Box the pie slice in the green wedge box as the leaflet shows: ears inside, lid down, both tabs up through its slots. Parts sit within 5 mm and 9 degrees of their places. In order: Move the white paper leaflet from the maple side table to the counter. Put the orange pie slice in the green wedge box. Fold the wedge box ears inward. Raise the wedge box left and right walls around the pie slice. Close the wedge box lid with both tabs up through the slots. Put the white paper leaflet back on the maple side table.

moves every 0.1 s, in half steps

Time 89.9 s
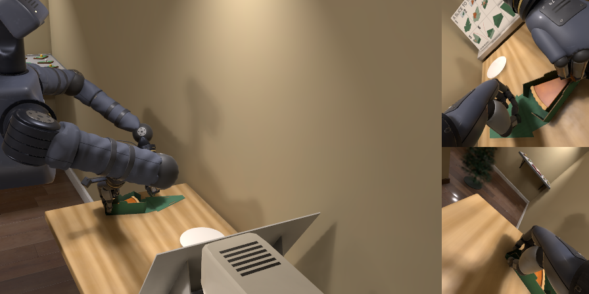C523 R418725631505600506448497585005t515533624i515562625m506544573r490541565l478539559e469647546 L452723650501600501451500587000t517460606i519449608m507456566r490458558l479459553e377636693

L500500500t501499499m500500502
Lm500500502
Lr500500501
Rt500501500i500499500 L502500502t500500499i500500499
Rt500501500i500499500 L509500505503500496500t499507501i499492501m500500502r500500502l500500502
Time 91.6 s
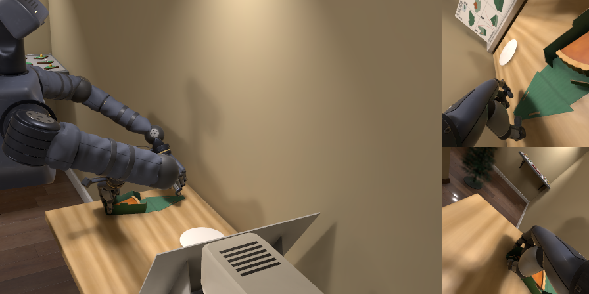C523 R418725631505600506448497585012t515529624i515567625m506544573r490541565l478539559e469647546 L473725663522597513450500587027t516482607i516424607m506456574r490460566l479461560e384641689

Rm500500498r500500498l501500498 L523510511503500492500
Rr500500497 L517508509503500494500
Rm500500497r500500497l500500497 L513506508503498496500
Rt500502500m500500497r500501498
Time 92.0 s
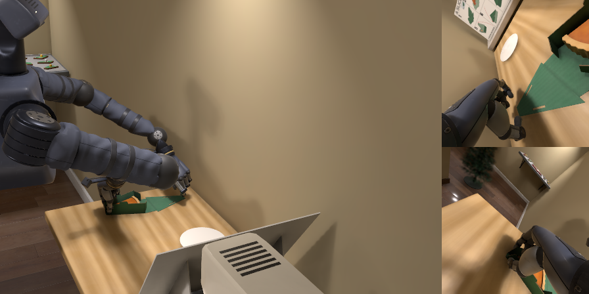C523 R418725631505600506448497585008t515532624i515566624m506544571r490541563l479539557e469647546 L477727665526595515450500587027t516482607i516424607m506456574r490460566l479461560e386643687

Rr500501498l500501498
hold
Rm500500499
L500504500
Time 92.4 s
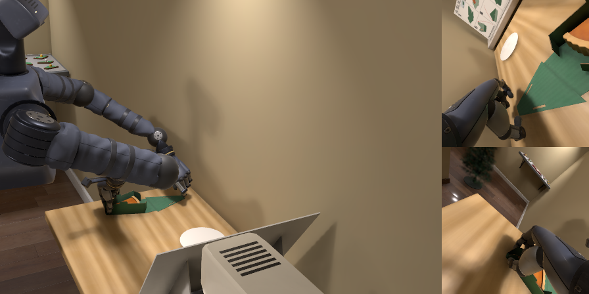C523 R418725631505600506448497585008t515532624i515566624m506544568r490541561l479540555e469647546 L477728666526595516450500587027t516482607i516424607m506456574r490460566l479461560e386644687

L504518503
L506530503
L506528503
L502518500e507508493
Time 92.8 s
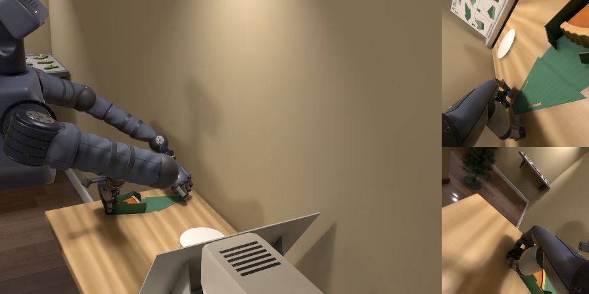C523 R418725631505600506448497585008t515532624i515566624m506544568r490541561l479540555e469647546 L478732666526595515450500587027t516482607i516424607m506456574r490460566l479461560e387647685

Le504500499
hold
hold
L500502500t501495500i501505501
hold
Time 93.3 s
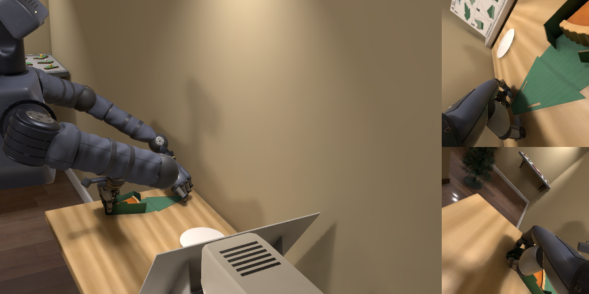C523 R418725631505600506448497585008t515532624i515566624m506544568r490541561l479540555e469647546 L478733666526595515450500587027t516482607i516424607m506456574r490460566l479461560e388647685

hold
Lt500498500i500505500
Li500505500
hold
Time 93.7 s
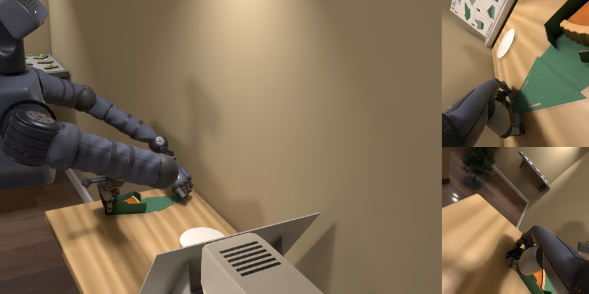C523 R418725631505600506448497585008t515532624i515566624m506544568r490541561l479540555e469647546 L478733666526595515450500587019t517477607i517431608m506456574r490460566l479461560e388647685

Lt500500499i500502499r500500499
Lt500499499i500503499m500500497r500500497l500500497
hold
Lt500497499i500504499m500500497r500500497
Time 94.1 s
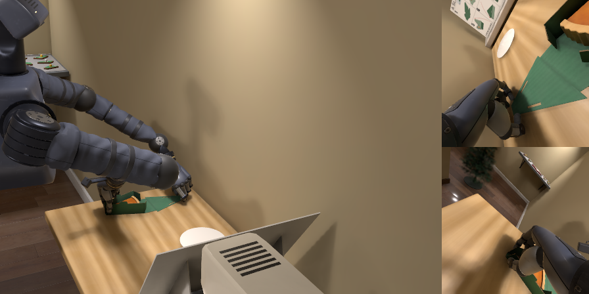C523 R418725631505600506448497585008t515532624i515566624m506544568r490541561l479540555e469647546 L478733666526595515450500586019t516478606i517432607m506456571r490460563l479461557e388647685

Lm500500497r500500497l500500498
Lm500500497l500500498
Lm500500497r500499498l500499498
L500500500
L498494500
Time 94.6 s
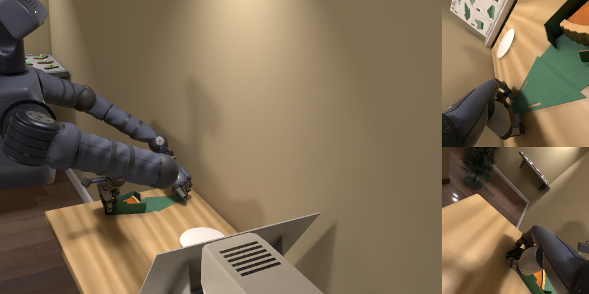C523 R418725631505600506448497585007t515532624i515566624m506544568r490541561l479540555e469647546 L478733666526595515450500587018t516477607i517431608m506456567r490460560l479460555e388647685

L496484497m500500499r499499499l500499499
L496472497
L495462495
L491454493
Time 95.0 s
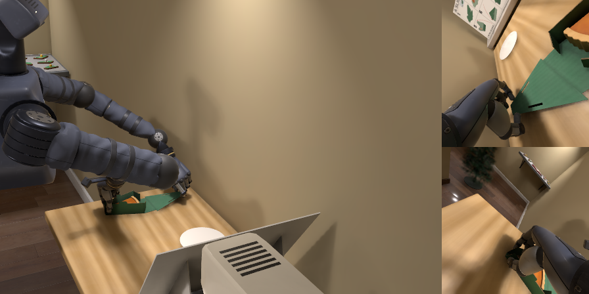C523 R418725631504600506448497585007t516532624i515565624m506544568r490541561l479540555e469647546 L477728666527595516450500587018t516477607i517431608m506456567r490459559l478459554e386644687

Ri500498500 L485446492e483458522
L479440489e478454523
L474440486e474456523
L466446481e469460522
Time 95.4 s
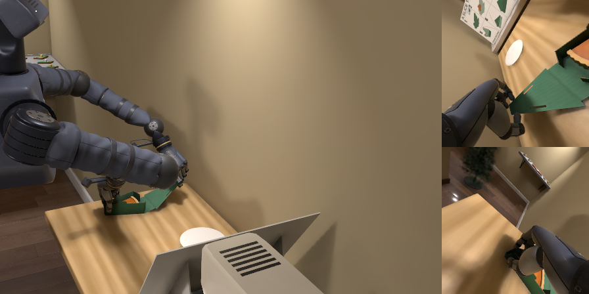C523 R418725631504600506448497585007t516532624i515565625m506544568r490541561l479540555e469647546 L473716663527595516450500587018t516477607i517431607m506456567r490459559l478459554e381635692

L461452478t501499499e465464519
L459460476l501501500e463468517
L459466476e466476513
L457474476e466480511
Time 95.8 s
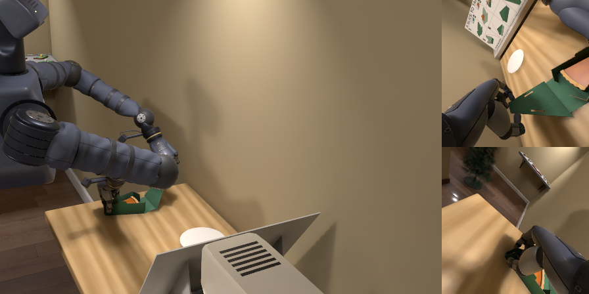C523 R418725631505600506448497585007t516532624i515565625m506544568r490541561l479540555e469647546 L465707658527595516450500587018t517477607i517432607m506456567r490459559l478459554e374628695

L457482476i500503499e468480510
Rt498502500 L457488476
L459492476498500502500
Rt499501500 L459498478497502506500t500498499
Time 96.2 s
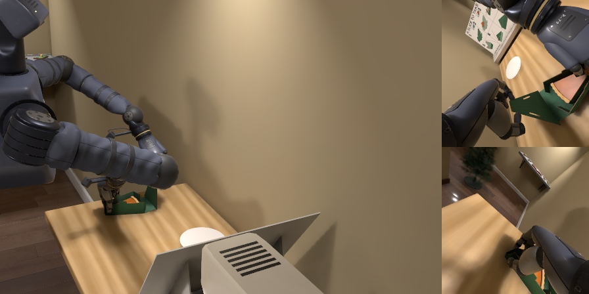C523 R418725631505600506448497585007t515533624i515565625m506544568r490541561l479540555e469647546 L456703653526595515450500586017t517477607i517432607m506456567r490459559l479460554e367625697

Ri500499500m500500501l500500501 L457502478495502509500
Rr500500501l500499501 L457506476495500509500t500497499i501504499
Rt499500500m500500502 L459510476495500507500
Ri500499500m500500502r500499502l501499501 L463512478497500508500
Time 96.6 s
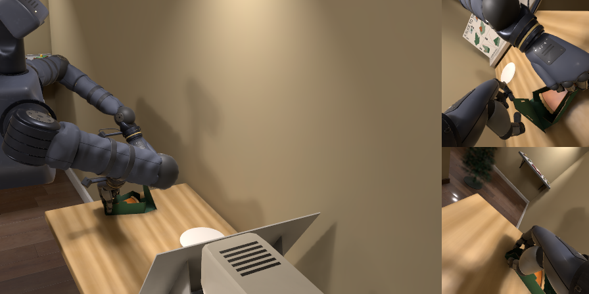C523 R418725631504600506448497585007t515532624i515565625m506544569r490541562l478540556e469647546 L447705648521597512450500587014t517475606i518435607m506456567r490459559l479460554e363625697

Rm500500502l501500501 L472512484497500506500i500501500
Rt501500500i500499500m500500502l500500502 L487508492497500504500t500499501i499498501m500500506r500500503l500501502
Rr500500501 L496502497
Ri500499500r500500501l500500501 Lm500500506
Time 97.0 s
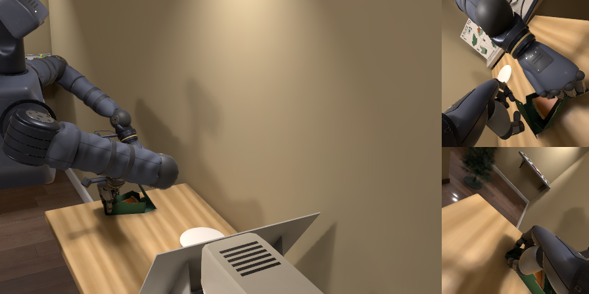C523 R418725631505600506448497585008t515532624i515566625m507543571r490540563l479539557e469647546 L443706646518598510450500587013t517473606i518435607m506457570r490459561l478460555e362625698

Rm500500501 Lm500500503r500500502l500500502
Rt499500500r500500501 Lr500500502
Ri500499500 Lr500500502
Lr500500502l501500502
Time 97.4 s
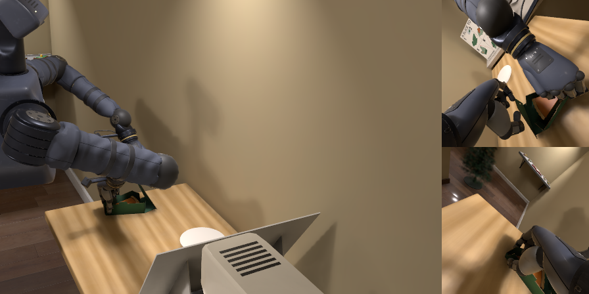C523 R418725631505600506448497585009t515531625i515566625m507543572r490540564l479539558e469647546 L443706646518598510450500587013t517473607i517434608m506457574r490459564l478461557e362625697

hold
Ri500499500
R500500500502500498500m500500501 L502502502500500502500t501495500i501504500r500501501
R496502497508500485500l500500501 L511512506495500509500t500497499i500502499r500501500
